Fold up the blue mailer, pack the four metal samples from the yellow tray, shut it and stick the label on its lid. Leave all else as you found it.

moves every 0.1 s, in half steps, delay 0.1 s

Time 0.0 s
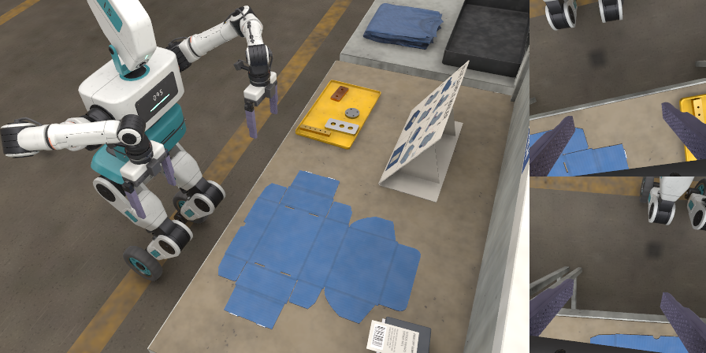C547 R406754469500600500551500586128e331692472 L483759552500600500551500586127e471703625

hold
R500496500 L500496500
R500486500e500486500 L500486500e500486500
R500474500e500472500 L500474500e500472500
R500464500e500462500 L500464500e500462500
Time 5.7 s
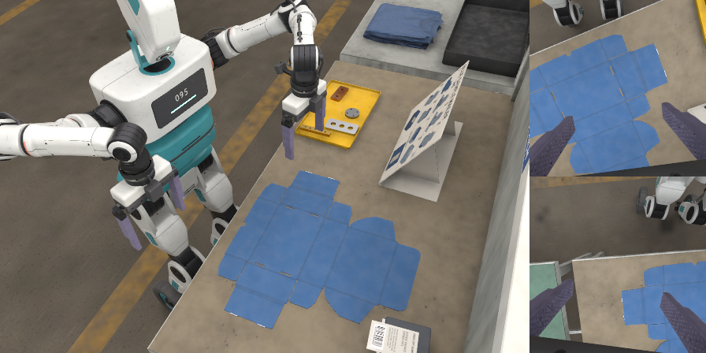C547 R432715414499600500561500579128e356653427 L519721487500600500561500579127e514665561

L496498499
R492498502
L496498499
hold
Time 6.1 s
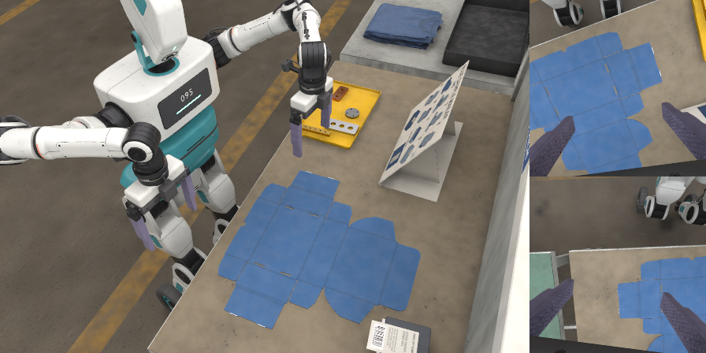C547 R432715414500600500560500580128e358653426 L518720487500600500560500580127e515665561

hold
hold
hold
hold
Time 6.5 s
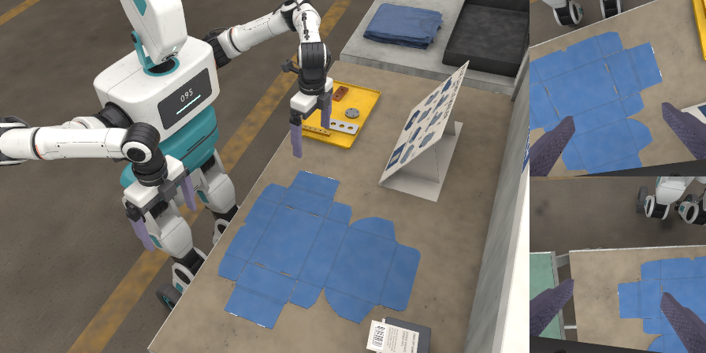C547 R432715414500600500560500580128e358653426 L519720487500600500560500580127e515665561

hold
hold
R501504504503504497500
R504508509509508494500
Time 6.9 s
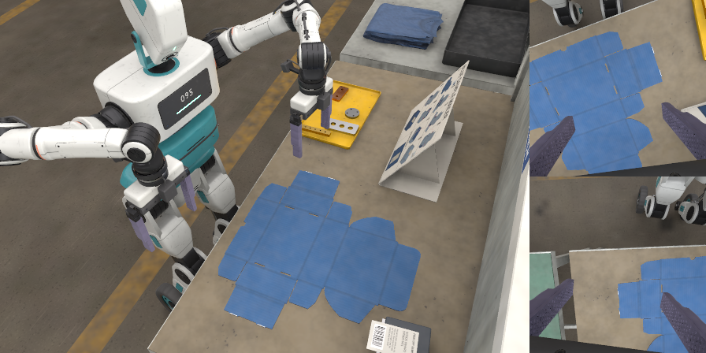C547 R432716414501600501561499579128e358654426 L519720487500600500560500580127e515665561

R508512515514514488500e485510497
R513516521519520485500e477512499
R517518527524526482500e474518496
R522518532532532480500e468526493
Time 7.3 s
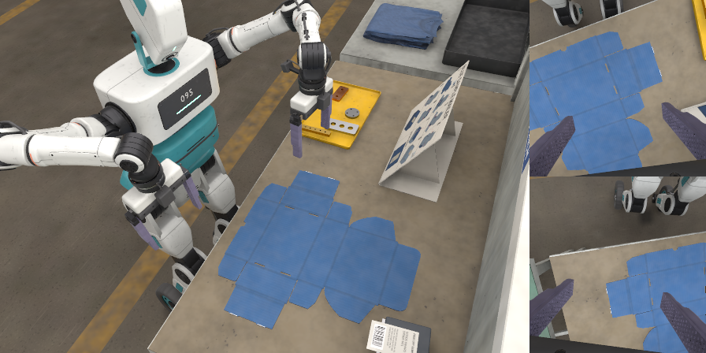C547 R435719419513598514571481568128e353657425 L519720487500600500560500580127e515665561

R529514536540538476500e465532492
R538510540545542475500e461538491
R545502543554548475500e459544491
R551490541562554475500e459552491
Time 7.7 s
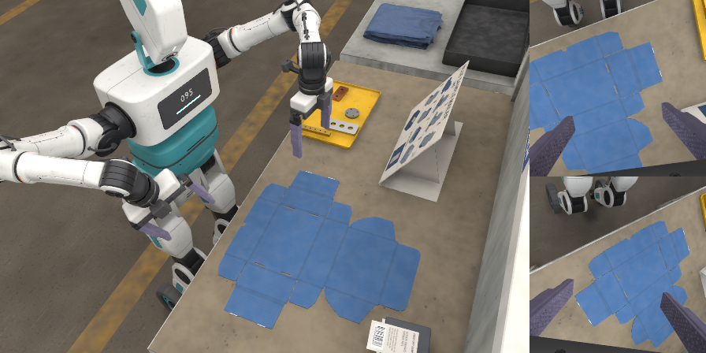C547 R443721427539584538581449530128e345665423 L519720487500600500560500580127e515665561

R558480535570558475500e458564489
R562470526581562478500e461568491
R562464512590564482500e465572492
R563460497600562488500e469580491
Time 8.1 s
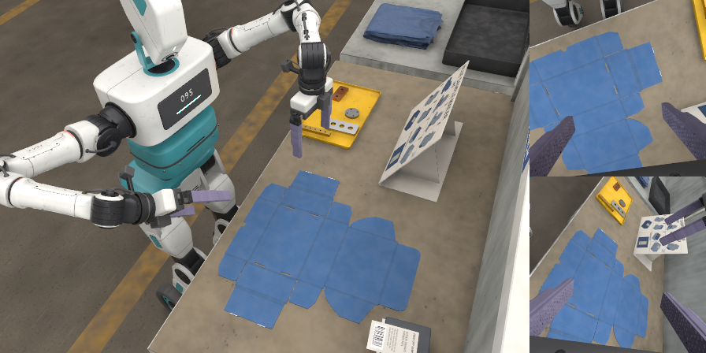C547 R458714433576541551565445447128e336679421 L519720487500600500560500580127e515665561

R559460482614560495500e481592488
R553466465628554502500e486594491
R548478453640546508500e498596490
R547498448647536512500e508596490
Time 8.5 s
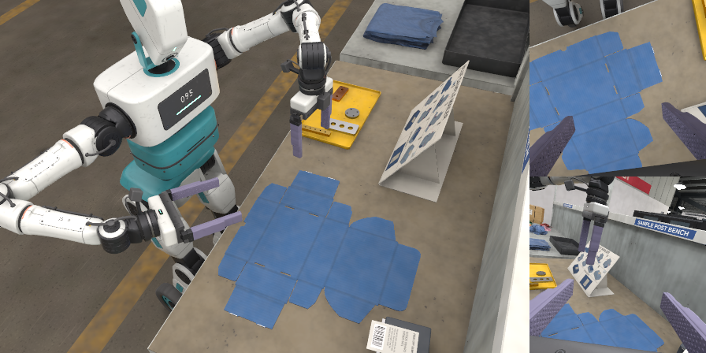C547 R470708425594497535534528410128e334699419 L519720487500600500560500580127e515665561

R548522453652526517500e519596493
R557548472656514522500e533594492
R565578497657506528500e544592494
R572596534656496534500e554588495
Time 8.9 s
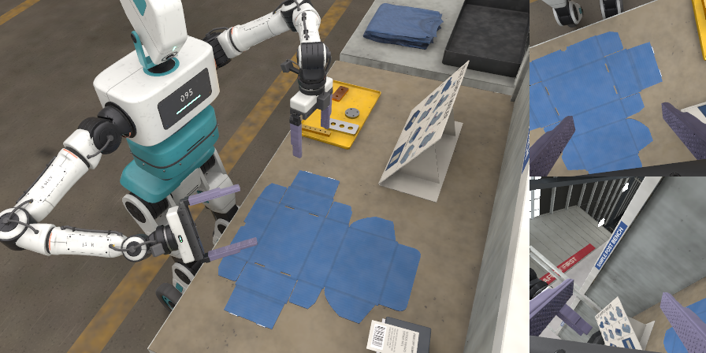C547 R483721421598487514514599495128e340720417 L519720487500600500560500580127e515665561

R572610577654486541500e563580497
R572614620648480551500e576572498
R566610647617476560500e585554496
R550592638566476560500e586526490
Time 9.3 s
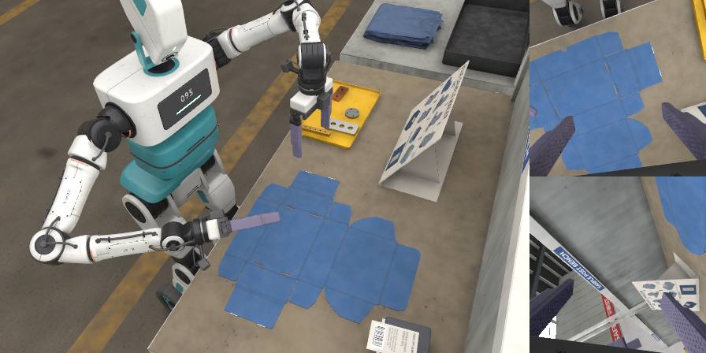C547 R497742444597505522480562576128e357736417 L519720487500600500560500580127e515665561

R530578616524476558500e583502484
R513570598505476554500e582488482
R497566589497476554500e580478483
R480562579490478554500e579472487
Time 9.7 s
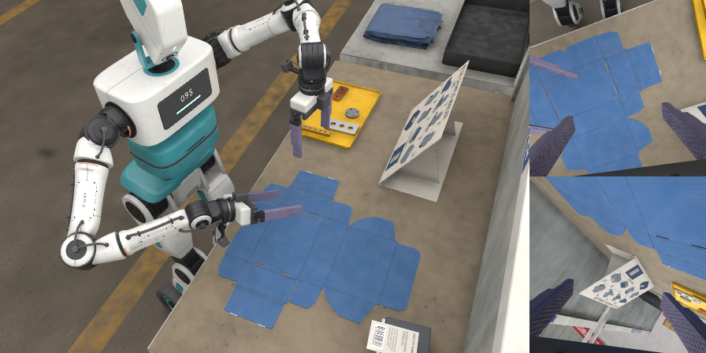C547 R501759468582540541445536575128e375735413 L519720487500600500560500580127e515665561

R466558566484480551500e576466490
R456556550479482550500e574462492
R448550533477484549500e571458495
R444544516474486545500e563454497
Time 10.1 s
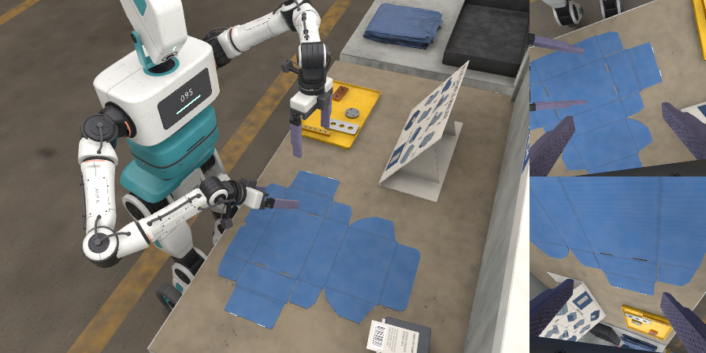C547 R490772480551576541423519560128e391727412 L519720487500600500560500580127e515665561

R443536501471488542500e558454501
R444528489470492538500e554452503
R445520478469494534500e546452503
R448512471470494530500e541458507
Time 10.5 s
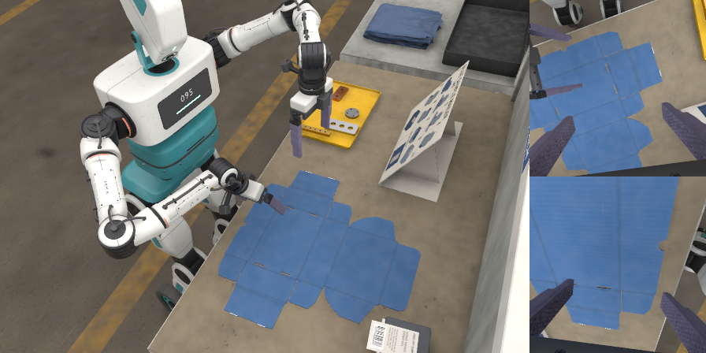C547 R478778477525594524415509552128e402716412 L519720487500600500560500580127e515665561

R455506468472496527500e537460508
R461502466473498523500e533464509
R466498469476498518500e524468507
R473496472481500515500e518474506
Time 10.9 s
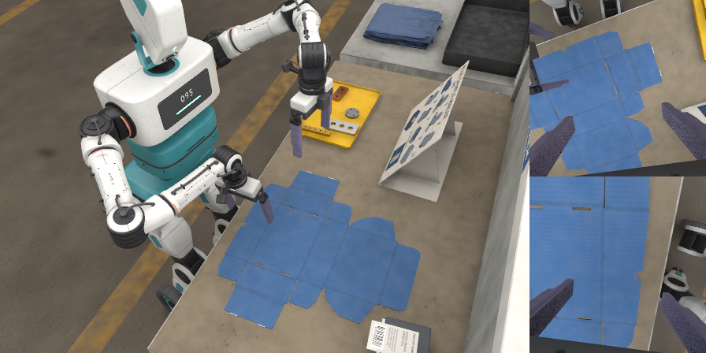C547 R470778471511599507414506550128e409709413 L519720487500600500560500580127e515665561

R480494476484500512500e516480506
R486496483488500509500e511484503
R491498490493500506500
R497498497497500503500
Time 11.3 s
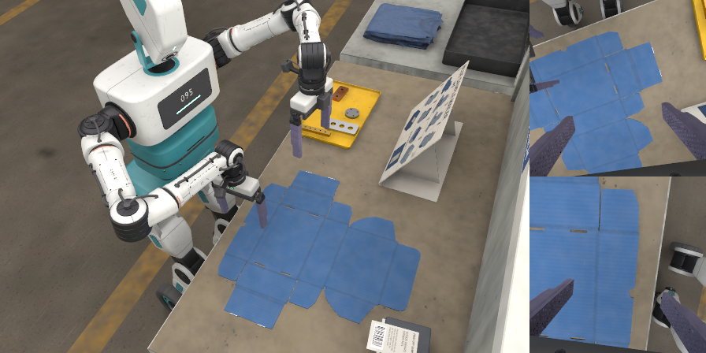C547 R466777467504600498413504550128e411705414 L519720487500600500560500580127e515665561

hold
R500500500
hold
L500502498
L497524486497516497500
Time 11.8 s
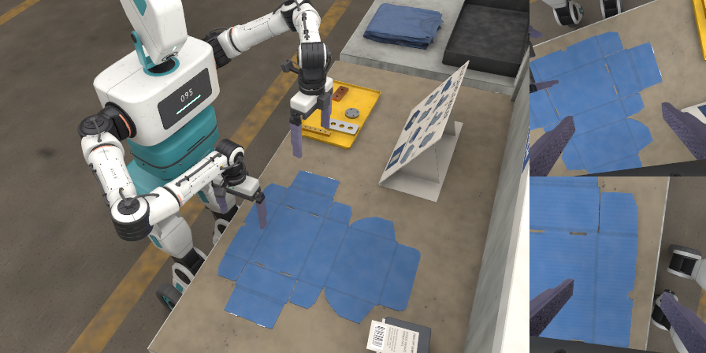C547 R466777467504600498413504549128e411705414 L519721487500600500561500579127e515665561

L495552470492536492500
L496576458485552487500
L496592450476562487500
L494596448473566490500e527554520
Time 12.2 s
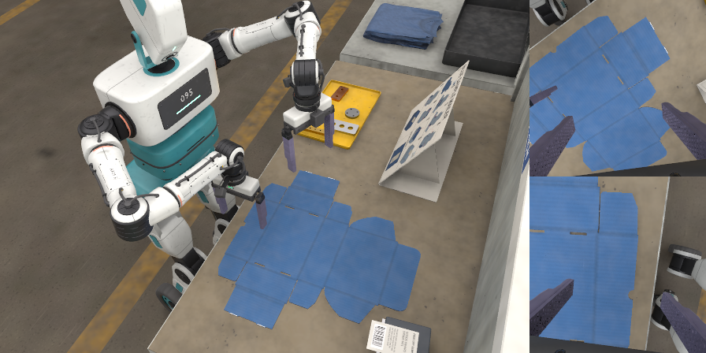C547 R466777467504600498413504549128e411705414 L518736478506599488585501553127e519673562

L493596446470566493500e526560523
L491594445466564494500
L487592446462562497500
L483588445460562497500
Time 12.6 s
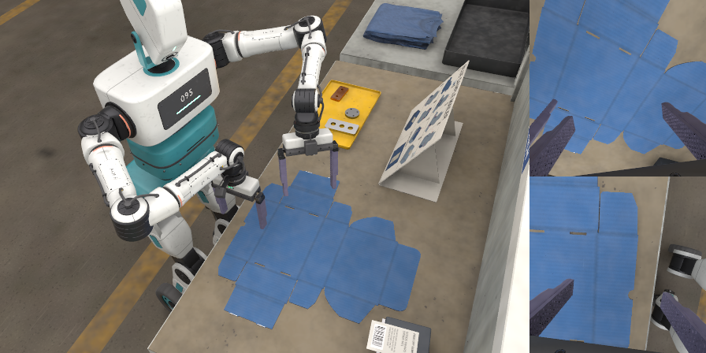C547 R466777467504600498413504549128e411705414 L515757466498593463600504505127e525689566

L476586444461562499500
L473576447465556500500e502590501
L474564453470546503500e496578491
L483540471482528502500
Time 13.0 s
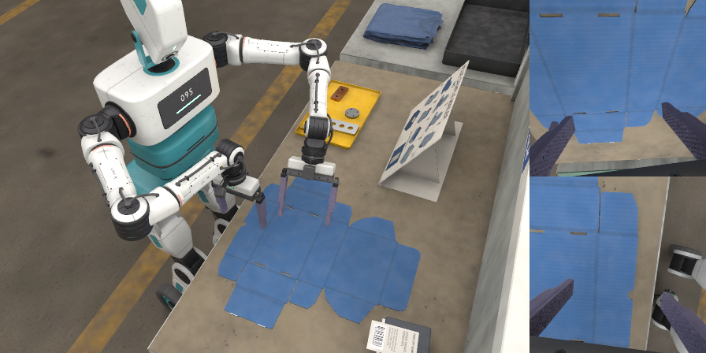C547 R466777467504600498413504549128e411705414 L509774455477581446593501462127e525708566

L495516489492510500500
R500498500
hold
R500502500500500500472 L500502500500500500460
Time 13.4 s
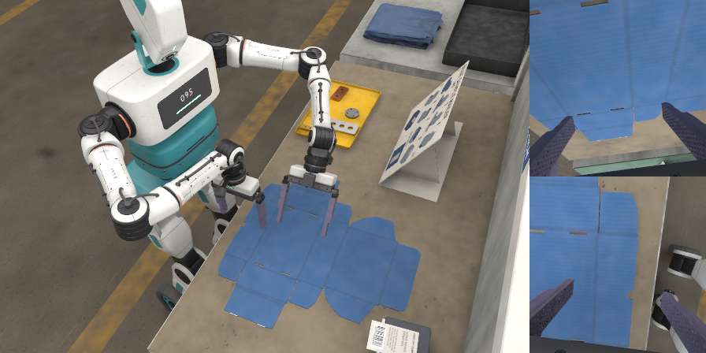C547 R466777467504600498413504549128e411705414 L509776454474579444591500458127e525711566

R503526497 L500522500502500500460
R507556496 L500548500502500501460
R509574496 L500566500500500502460
R511576495 L500570500500498500460
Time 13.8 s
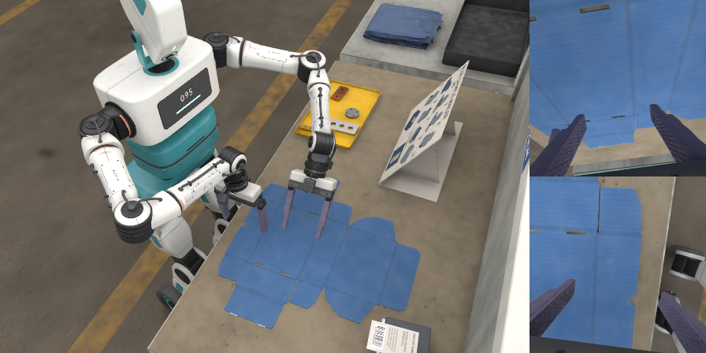C547 R468789466503600498413504550100e412710415 L509787454474579445591501458084e524716565

R507558496500500498500 L500556500500498500460e494522493
R504534499 L499538502500500500467
R504520499 L500528502
R502514500 L500526500
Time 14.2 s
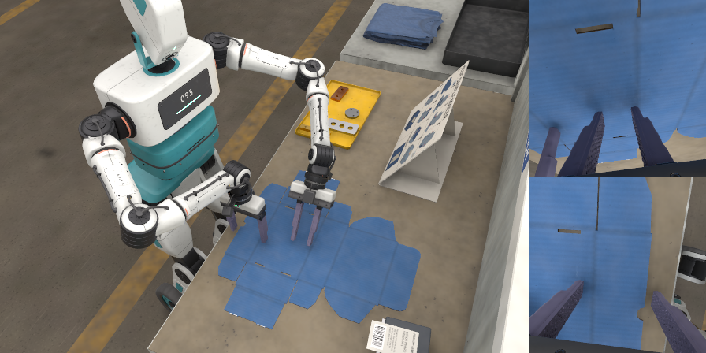C547 R469796465504600498413505550100e412715416 L508794454474579444591501458040e523720563

R500508500 L498522500
L499524502
L499526502
hold
